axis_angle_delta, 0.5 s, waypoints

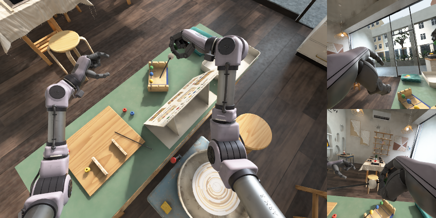R 679 -34 354, 6 67 -74, 77 44 46, 0, tips 15 39 109, 21 51 110, 5 44 69, -11 41 62, -27 38 56. L 684 250 272, 51 -66 -55, -73 1 -69, 40, tips 15 -9 124, 24 -83 125, 5 -43 74, -11 -40 66, -27 -38 59. Base. Head 0 65. Camera 221 0 806, 43 0 -90, 0 -100 0

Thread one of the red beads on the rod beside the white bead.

right position: 0.0 0.0 0.0; thumb: 0.1 0.3 -0.3; index: 0.0 -0.4 -0.2; middle: 0.0 0.0 0.1; ring: 0.0 0.0 -0.1; little: 0.0 -0.1 0.0
left position: -4.1 -1.3 -8.8; rotation: 0.26 0.95 0.14 22.3; gripper: 4.0; thumb: 0.0 0.0 0.0; index: 0.0 0.0 0.0; middle: 0.0 0.0 0.0; ring: 0.0 0.0 0.0; little: 0.0 -0.1 0.0
